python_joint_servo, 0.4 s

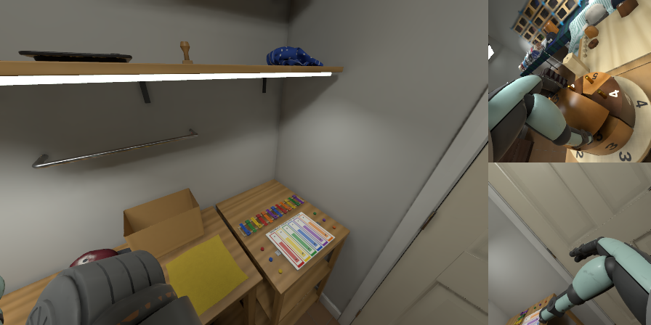R joints -33 25 9 126 120 -29 11, 318 -273 1076, 49 87 -2, 87 -49 6, 81, tips 13 -10 103, 18 89 104, 3 90 105. L joints -39 15 93 80 41 -132 140, -375 575 953, -12 -4 -99, 92 36 -12, 50, tips 13 -6 105, 17 -68 105, 3 -69 105. Torso joints 380. Base. Head 46 28. Camera 60 67 1539, 60 64 -48, 72 -69 -1
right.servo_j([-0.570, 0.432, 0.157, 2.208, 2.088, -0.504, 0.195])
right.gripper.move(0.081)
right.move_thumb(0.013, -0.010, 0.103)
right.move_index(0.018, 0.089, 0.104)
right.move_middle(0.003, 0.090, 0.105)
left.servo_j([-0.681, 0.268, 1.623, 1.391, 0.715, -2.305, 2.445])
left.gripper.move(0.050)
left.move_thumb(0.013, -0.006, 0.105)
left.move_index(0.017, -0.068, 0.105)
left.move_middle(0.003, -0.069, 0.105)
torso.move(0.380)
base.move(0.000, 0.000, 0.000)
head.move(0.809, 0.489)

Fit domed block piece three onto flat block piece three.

right.servo_j([-0.570, 0.433, 0.157, 2.209, 2.088, -0.503, 0.196])
left.servo_j([-0.685, 0.268, 1.616, 1.379, 0.725, -2.284, 2.454])
left.gripper.move(0.035)
left.move_thumb(0.013, -0.029, 0.102)
left.move_index(0.017, -0.055, 0.104)
left.move_middle(0.003, -0.060, 0.103)
head.move(0.808, 0.488)
